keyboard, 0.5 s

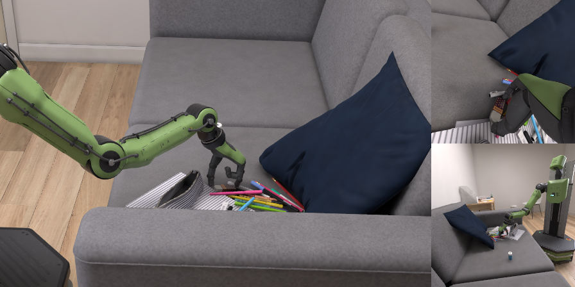R 58 1053 1483, -14 98 -13, 95 17 25, 40, tips 15 9 125, 15 83 126, 6 44 73, -10 40 66. Camera 1539, 2 53 85, 100 -3 0

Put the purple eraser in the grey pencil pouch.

> a1 f15 s1 z3 thumb 0 -6 0 index 0 8 0 middle 0 0 3 ring 0 0 2
